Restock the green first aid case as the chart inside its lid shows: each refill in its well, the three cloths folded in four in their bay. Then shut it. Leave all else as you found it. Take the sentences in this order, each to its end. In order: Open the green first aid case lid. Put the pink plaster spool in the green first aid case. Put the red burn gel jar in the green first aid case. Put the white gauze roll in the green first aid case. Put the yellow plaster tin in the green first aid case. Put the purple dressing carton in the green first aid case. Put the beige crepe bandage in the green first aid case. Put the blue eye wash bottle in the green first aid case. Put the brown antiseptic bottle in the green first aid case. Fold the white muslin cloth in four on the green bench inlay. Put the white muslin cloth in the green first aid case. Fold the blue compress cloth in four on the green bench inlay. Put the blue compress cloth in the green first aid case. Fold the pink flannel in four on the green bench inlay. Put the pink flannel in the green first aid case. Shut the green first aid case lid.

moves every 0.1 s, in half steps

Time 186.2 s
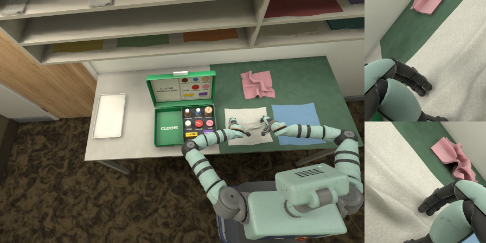C566 R613795369500600502491498600046t512506604i518561605m503569606e684732322 L563795368500600502499502400042t513492604i518437606m503437605e495736314

Ri500495500 Li500508499m500505500
Ri500494500 Li500507500m500505500
Li500505500m500505500
R500506497500500500500t501506500i500496499m501498499 Li500505500m500505500
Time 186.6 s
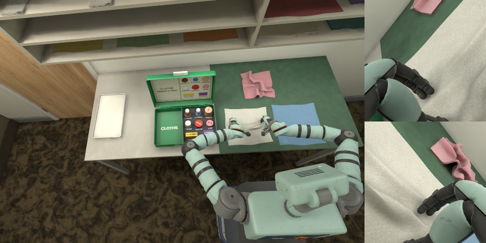C566 R613795369500600502491498600045t512507604i518559606m503568606e684732322 L563795368500600502499502400036t513493604i518446606m504443605e495736314

Rt501517499i500490497m501494499 Li500507499m500505500
Rt502527496i500483494m500491498 Li500502499m500505500
Rt503530494i499483494m500491498 Lm500505500
Rt503529493i499488496m500492498 Lm500505500
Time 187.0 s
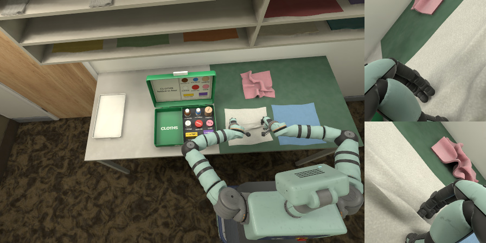C566 R613796369500600501491499600017t513522603i517544601m503560604e684732322 L563795368500600502499502400030t513491604i518448605m504449605e495736314

Rt502520494i499492498m500492499 Lm500505500
Ri500492498m500493499 Lm500505500
Rt502515495i500491498m500494500 Lt500494500m500501499
Rt502516494i500489496m500495499 Lt500483499i500507498m500504498
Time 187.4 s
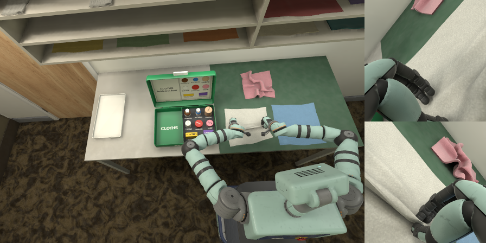C566 R613796369500600502491498600004t513530602i517541602m504552602e684733322 L563795368500600502499502400030t513492604i518448605m503451606e495736314

Rt502517494i499488496m500495500 Lt501473495i499514495m500508496
R502502499t502518493i499486495m500495500 Lt502469493i499516494m500509496
Rt503519492i500485494m500496500 Lt502473492i499513495m501508497
Rt503521491i499484493m500496499 Li500508497m501507498
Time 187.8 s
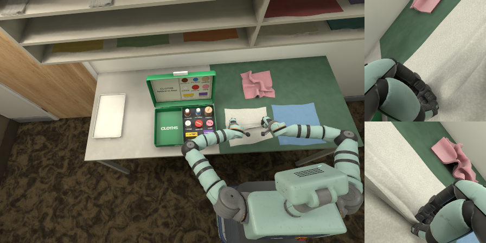C566 R613796369500600502491498600001t513530603i517540604m504546603e684733322 L563796368500600502499502400000t513468601i517460601m504460601e495736314

Rt503522491i498483493m500496499 Lt502488496i500509497m500506499
Lt502488496i500511496m500505499
Rt503524490i498483491m500495499 Lt502487495i498511496m500506499
Rt503525489i497482490m501494498 Lt502485494i498513495m501506499
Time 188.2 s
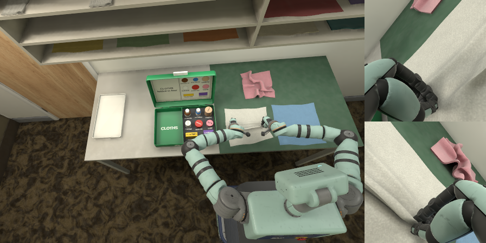C566 R613795369500600502491498600000t513530603i518540605m503546603e684732322 L563796368500600502499502400000t513468601i517461603m504464602e495736314

Lt502484493i499514494m500507498
Lt502483493
Lt503482492i498515492
hold
